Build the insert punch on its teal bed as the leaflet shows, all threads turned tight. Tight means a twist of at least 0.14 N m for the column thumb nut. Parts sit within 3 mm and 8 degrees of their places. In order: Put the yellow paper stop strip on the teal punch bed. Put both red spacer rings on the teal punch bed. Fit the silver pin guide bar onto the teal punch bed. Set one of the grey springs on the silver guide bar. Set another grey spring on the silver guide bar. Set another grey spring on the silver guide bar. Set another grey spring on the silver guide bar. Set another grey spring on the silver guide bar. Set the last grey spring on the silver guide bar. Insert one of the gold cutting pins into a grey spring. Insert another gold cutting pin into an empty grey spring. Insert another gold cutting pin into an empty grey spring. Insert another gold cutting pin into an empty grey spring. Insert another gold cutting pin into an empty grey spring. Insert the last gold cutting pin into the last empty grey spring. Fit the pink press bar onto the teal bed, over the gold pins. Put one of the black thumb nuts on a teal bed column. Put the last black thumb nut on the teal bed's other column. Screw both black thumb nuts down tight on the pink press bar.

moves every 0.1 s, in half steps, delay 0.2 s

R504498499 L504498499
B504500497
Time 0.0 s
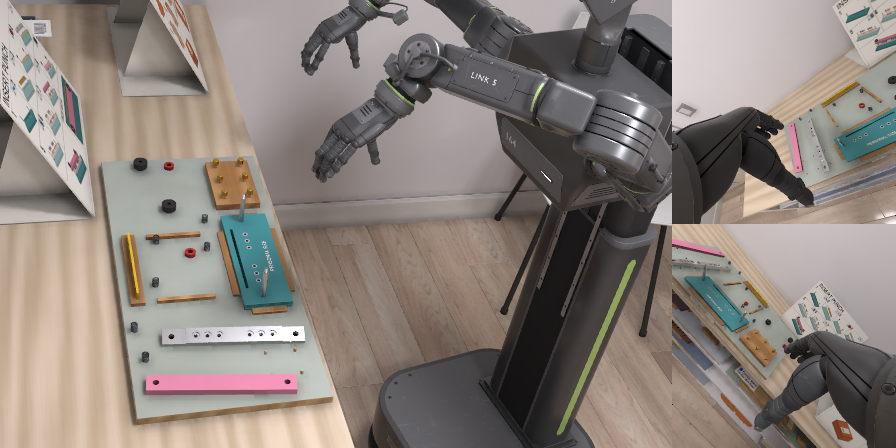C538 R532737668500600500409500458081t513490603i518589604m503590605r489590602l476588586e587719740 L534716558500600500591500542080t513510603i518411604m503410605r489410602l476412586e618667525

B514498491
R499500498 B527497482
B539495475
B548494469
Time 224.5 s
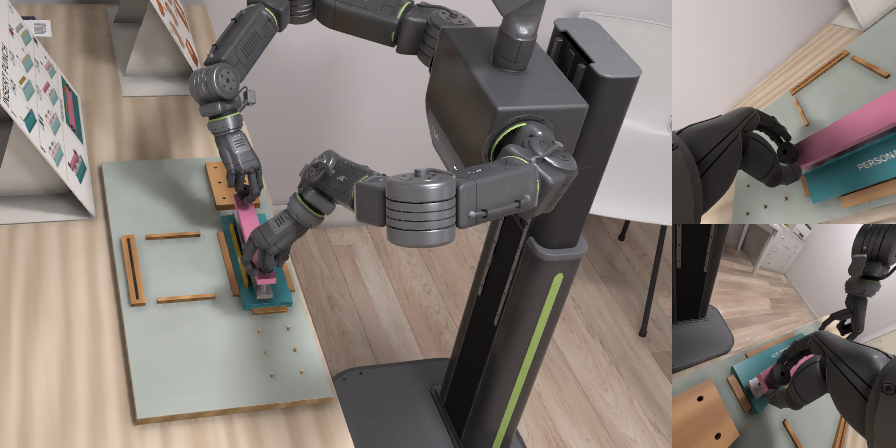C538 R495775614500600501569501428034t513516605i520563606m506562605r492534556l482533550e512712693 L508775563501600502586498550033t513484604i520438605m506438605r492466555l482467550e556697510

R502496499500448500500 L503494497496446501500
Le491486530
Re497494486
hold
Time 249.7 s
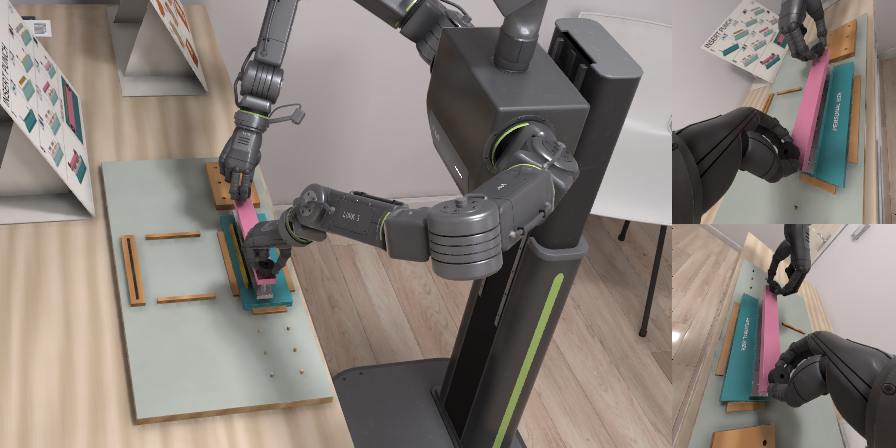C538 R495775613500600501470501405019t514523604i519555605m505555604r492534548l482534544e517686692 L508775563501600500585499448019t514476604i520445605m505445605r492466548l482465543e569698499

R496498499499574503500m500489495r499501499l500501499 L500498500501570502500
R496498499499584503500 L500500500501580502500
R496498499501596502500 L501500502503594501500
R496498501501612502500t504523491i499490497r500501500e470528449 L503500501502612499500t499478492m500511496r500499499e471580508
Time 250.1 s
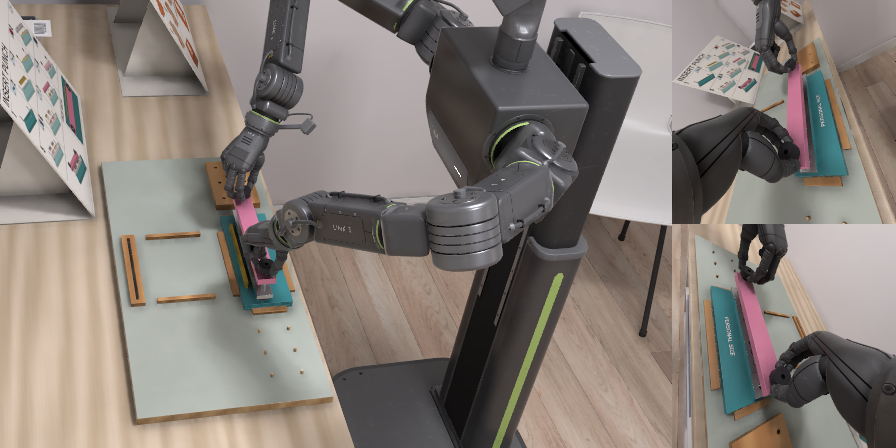C538 R495775613501600501444501417019t511523604i519555605m505556605r492535548l482534543e516694697 L508775563500600499567499426019t514477604i520445605m505445604r492465548l482465543e569696499

R496498501499628503500e464512417 L503500501502628499500
R498498501499636503500e465474377 L503498501502640499500
R498498501499642503500e474440348 L505498503504644499500
R499498503501642502500e493414327 L505500503504646499500e414510582
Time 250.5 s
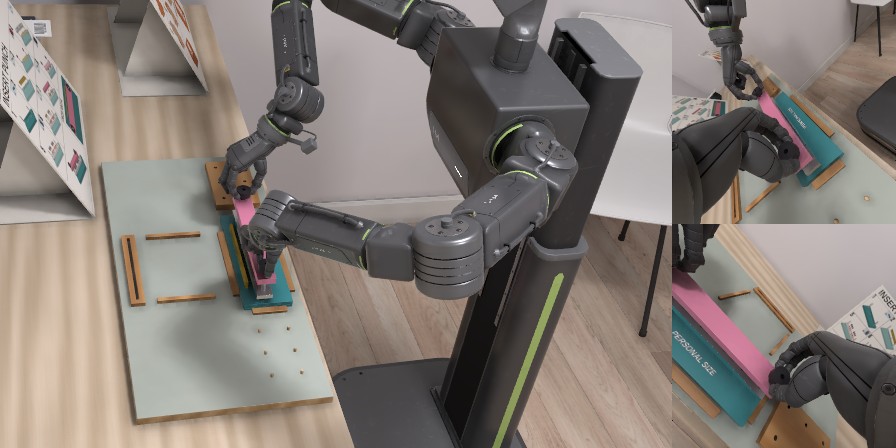C538 R495775613501600500405501469020t513523604i520554605m505555604r492536547l482535543e512700691 L508775563500600498509498400019t514476604i520444605m505445605r492464547l482465543e566707499

R499498503503624503500e507420344 L504500501501626497500e422486583
R501496504503584503500 L504498501499584498500
L503498503499544498500
R501498504
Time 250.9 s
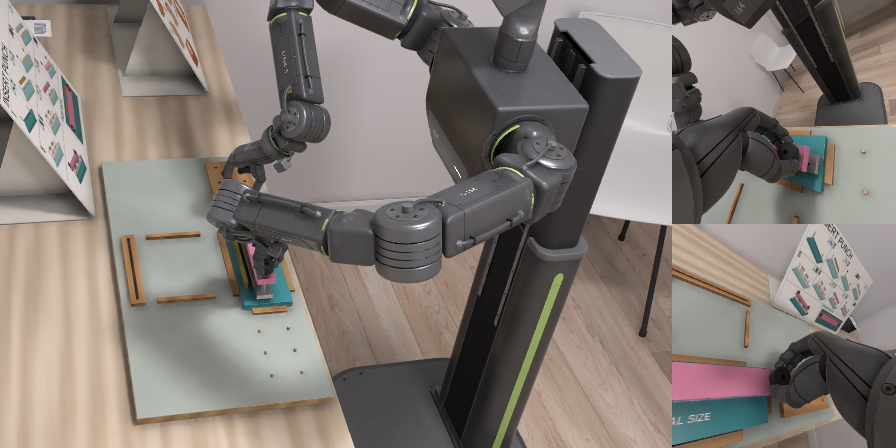C538 R495775613501600500408501539019t512523604i520554605m505555604r492536547l482535543e510690668 L508775563499600501440500420019t513476604i520445605m505445605r492464547l482465543e554710510

hold
hold
Lt500478492
R501498502500504500500t502514496i499495498m500494498e503494491 L503500501498504501500t499487496i499506498m500506497e494494508
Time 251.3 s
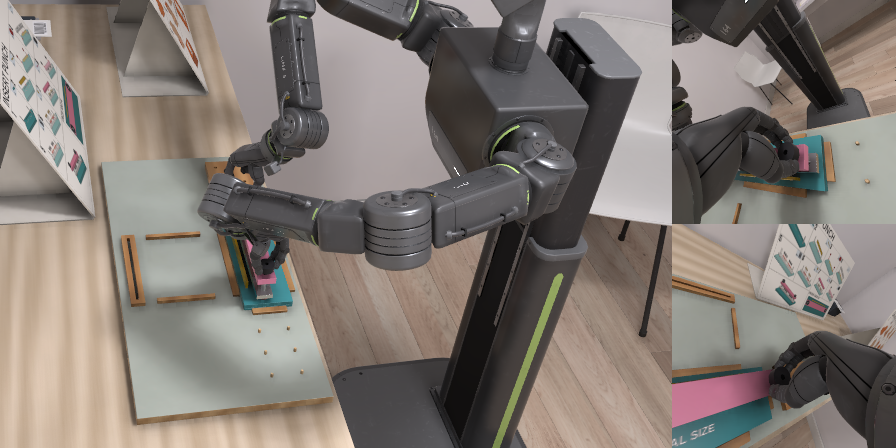C538 R495775613500600500413500550019t512523604i520554605m505555604r492536547l482535543e511687661 L508775563500600501431501428019t513477604i520445605m505445605r492464547l482465543e550709514

R501498504500512500500t500501500i500499500m500499500e505492484 L503500503498512501500t500499500i500501500m500501500e490486514
R501500504500518500500t500499500i500501500m500501500e505488477 L503500503498518501500t500501500i500499500m500499500e485478524
R501500502500522500500t500499500i500502500m500502500e506490473 L503500501500524500500t501501500i500498500m500498500e481470532
R503500501500522500500t500499500i500502500m500502500e506490473 L502500499500522500500t500501500i500497500m500497500e481470532
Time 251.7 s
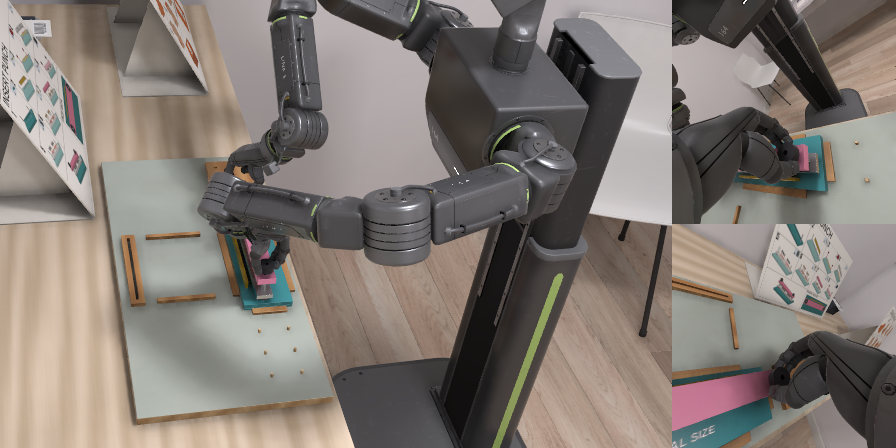C538 R495775613500600500415500553022t512521604i520555605m506556605r492536547l482535543e511686660 L508775563500600500428500430021t512479604i520445605m505444605r492464547l482465543e550708514

R503500501500518500500t500498500i500503500m500503500e506488475 L500500500500518500500t500501500i500497500m500497500
R503498501500492500500t501496500i500505500m500504500r500499502l500499501 L500498500500490500500t500505499i500495500m500495500r500500501l500501502e498482507
R500498500500446500500t501496500i500505500r500499503l501498505e508478518 L500498500500444500500t500505499r500502505l500501504e523494469
R503498501500400500500r500497504l500499503 L503498501500402500500t500503500r500501504e553508432
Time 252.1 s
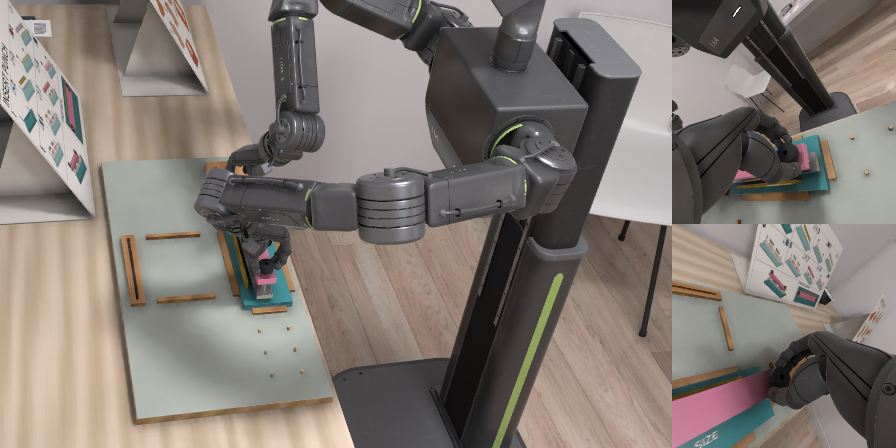C538 R495775613500600500421500562027t511519604i520557605m506559605r492536547l482535543e512684657 L508775563500600500421500439026t513481605i520442605m505441605r492464547l482465543e547703518

R504498501500372500500t500499500m500501500r500499505l501498503e500500601 L502498499500374500500e576526407
R506498500499360498500l500499504e495540647 L503498501500360500500r500502503l500500501
R506498500500356500500e497578678 L503496501503356501500i500499500r500502503l500500501e585500421
R503500503498358501500r500500502e509596683 L501496502503356501500l500500501e577480440
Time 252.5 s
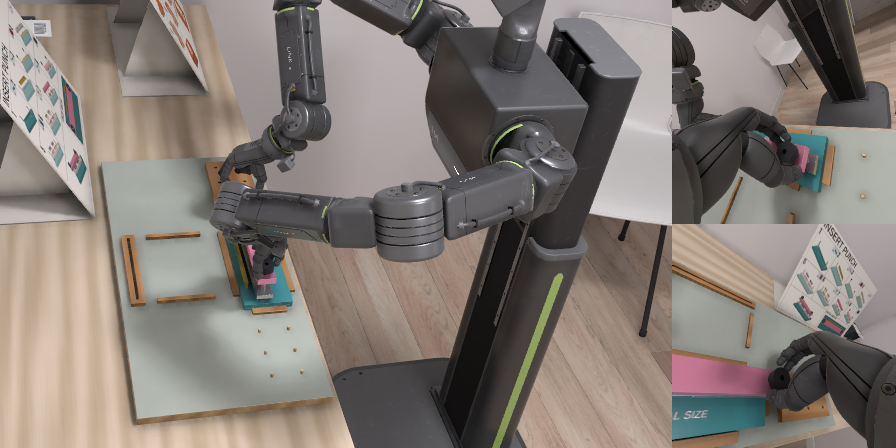C538 R495775613500600500401500517033t512516604i520562605m506562605r492534552l482533546e513681663 L508776563500600499460499408033t513484604i520438605m505438605r492465551l482466547e553703511

R500498506499364503500r500500502e521596662 L501496504503362501500r500499503l501501503e559458463
R498498507497374503500e528580628 L502496506503374503500r500499502
R497498505497396503500e524552583 L502494506505396503500l500500501e500390538
R499498503496418501500 L504494505505420503500l500500501e487394551
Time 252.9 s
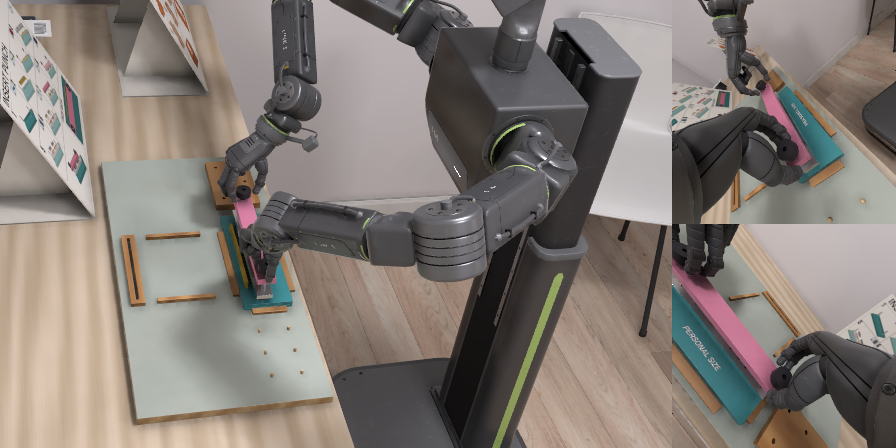C538 R495776613502600502417502444033t512516604i520562605m506562605r492534555l482532550e513693689 L508776562500600497535497407034t513484604i520438605m505438605r492467555l482467549e566701500

R498498501496434501500 L505494503506438500500e494446527
R500496500498442501500 L505496503504444499500
R499496498498446501500 L504498501503446501500
R499496498498442501500e499488490 L502498499501438502500
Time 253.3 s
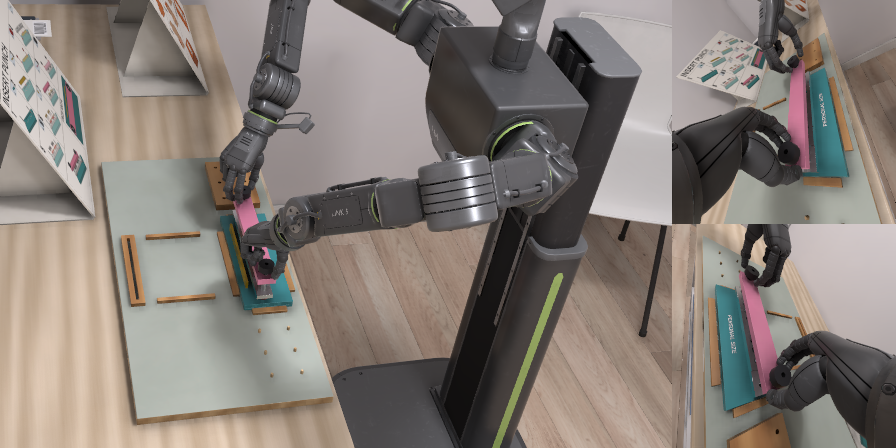C538 R495776613501600501451501413033t512516604i520562605m506562605r492534555l482532550e516697699 L508776563500600499572499431034t513484604i520438605m505438605r492466556l482467550e566686506

R499498498499434503500e497536509 L499496498501430502500
R500498500498424501500 L497496499501422502500
R503498501500414500500 L496496501501412502500
R503498501499394498500 L498498501501394502500
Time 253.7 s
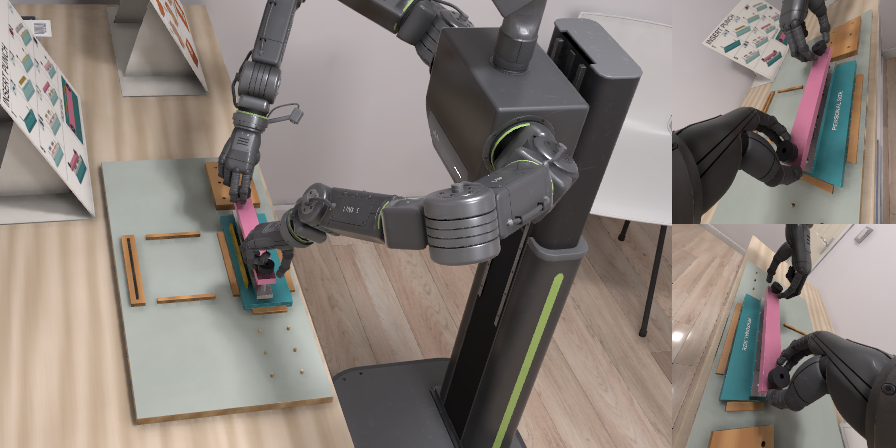C538 R495776613500600501481501402033t512516604i520562605m506562605r492534555l482532550e517695698 L508776563501600500591499459034t513484604i520438605m505438605r492466556l482467550e568694501

R504498501497376499500 L500498500501376502500e434524548
R506498498497362497500 L503498501501364502500e412484584
R506496498495356497500e461536408 L501498502499358503500e402446617
R506496498497354497500e461514389 L503498501496356501500e405418646
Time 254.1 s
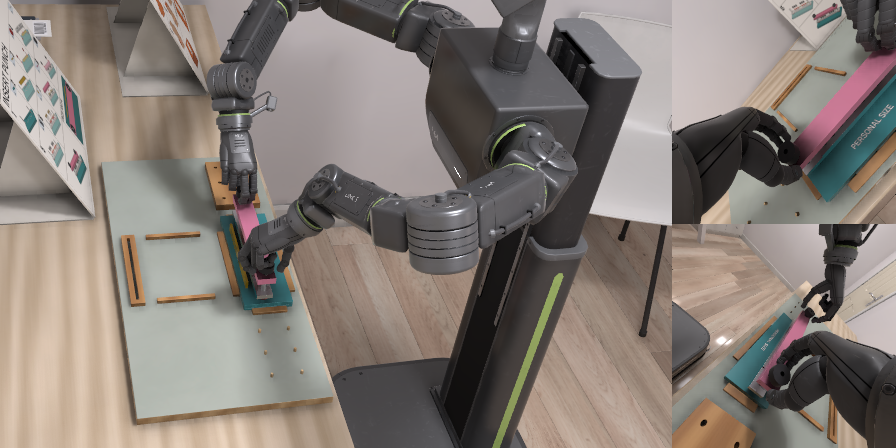C538 R494776613499600502537503407033t512516604i520562605m506562605r492534555l482532550e514707698 L508776563501600501599499515034t513484604i520438605m505438605r492466556l482467550e563700502

R504496499497366499500e467488384 L502496499496368501500e425416648
R504496499499406498500 L504494499496406501500
R502496499500448500500
hold
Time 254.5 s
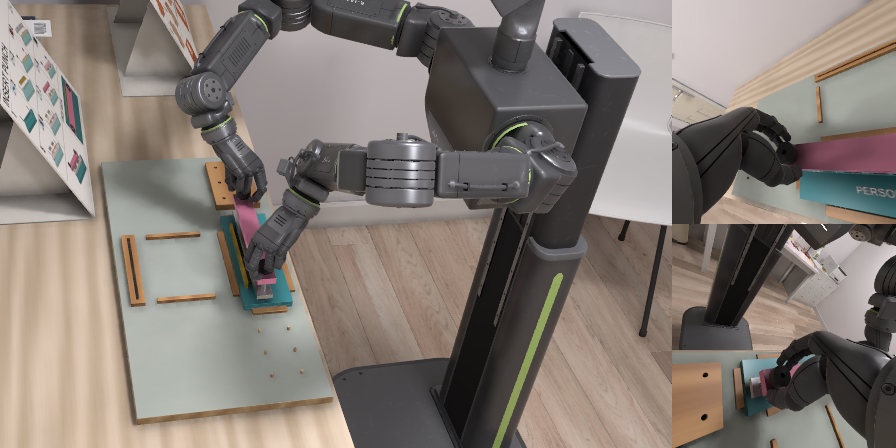C538 R495776613500600500591500458033t512516604i520562605m506562605r492534555l482532550e508711683 L508776563500600501563499578034t513484604i520438605m505438605r492466556l482467550e549691521

hold
hold
hold
R503500501500492500500t500504500i500497500m500497500e499486484 L502498499500492500500t500496500i500503500m501503500e496492514
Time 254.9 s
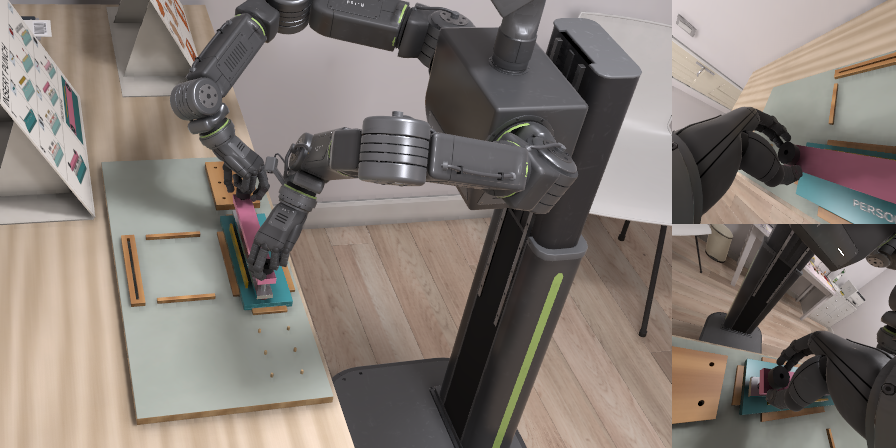C538 R495775613500600500596500472033t512516604i520562605m506562605r492534555l482532550e507710677 L508775563500600501550500586034t513484604i520438605m505438605r492466556l482467550e546687528

R504500501500484500500t500505500i500496500m500496500e497472473 L501498497500484500500t500495500i500508500m501504500e494488521
R504498501500480500500e498464463 L501498497500480500500i500509500e492486528
R504498499501478502500t500504500i500496500m500496500e497466461 L501498497500478500500t500496500i500504500m500504500
R502498499501482502500t500499500i500496500m500496500e499472466 L502498499500482500500t500501500i500503500m500504500e494488525
